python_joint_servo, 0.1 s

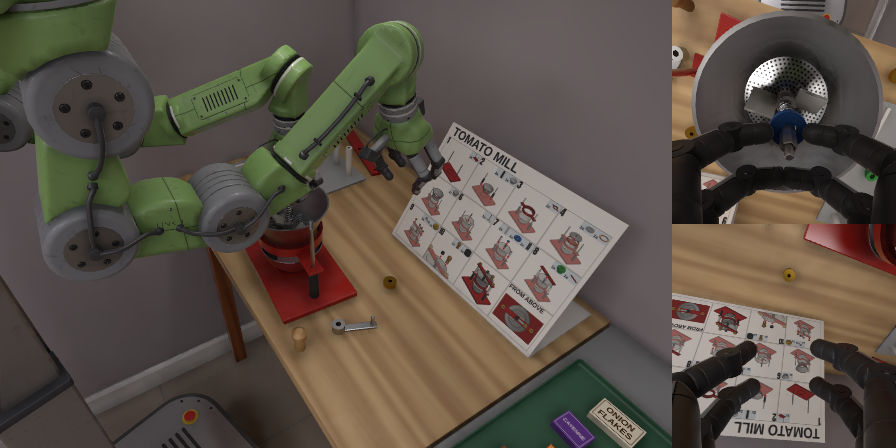R joints 16 -17 81 65 128 144 20, 524 -304 303, 31 0 -95, 0 100 0, 43, tips 19 -29 146, 18 30 146, -18 30 146, -18 -30 146. L joints -39 -4 70 43 124 142 73, 437 -91 200, 0 0 -100, 0 100 0, 21, tips 19 21 132, 18 -16 131, -18 -6 127, -18 6 127. Torso joints 847. Base. Camera -75 -698 794, 55 52 -65, 69 -72 0
right.servo_j([0.281, -0.299, 1.413, 1.130, 2.236, 2.518, 0.342])
right.gripper.move(0.043)
right.move_thumb(0.019, -0.029, 0.146)
right.move_index(0.018, 0.030, 0.146)
right.move_middle(-0.018, 0.030, 0.146)
right.move_ring(-0.018, -0.030, 0.146)
left.servo_j([-0.681, -0.063, 1.225, 0.757, 2.170, 2.483, 1.280])
left.gripper.move(0.021)
left.move_thumb(0.019, 0.021, 0.132)
left.move_index(0.018, -0.016, 0.131)
left.move_middle(-0.018, -0.006, 0.127)
left.move_ring(-0.018, 0.006, 0.127)
torso.move(0.847)
base.move(0.000, 0.000, 0.000)

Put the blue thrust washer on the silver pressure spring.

right.servo_j([0.280, -0.302, 1.414, 1.132, 2.235, 2.518, 0.342])
right.move_thumb(0.019, -0.030, 0.146)
left.servo_j([-0.682, -0.062, 1.182, 0.784, 2.198, 2.446, 1.310])
left.gripper.move(0.006)
left.move_thumb(0.019, 0.013, 0.127)
left.move_index(0.018, -0.003, 0.124)
left.move_middle(-0.018, -0.003, 0.125)
left.move_ring(-0.018, 0.003, 0.125)
